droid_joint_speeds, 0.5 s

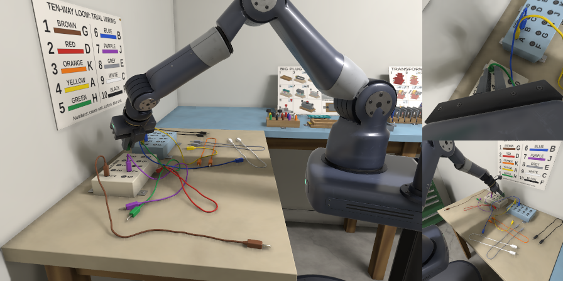R joints -24 56 65 -49 46 87, 690 154 87, 54 -34 -77, -53 -85 0, 11. Torso joints 534. Base. Camera 193 771 349, 33 -89 -32, -94 -35 -1

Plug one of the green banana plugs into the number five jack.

[0.00, 0.04, 0.00, -0.03, -0.03, 0.05, 1.00, 0.000, 0.000, 0.000, 0.000]
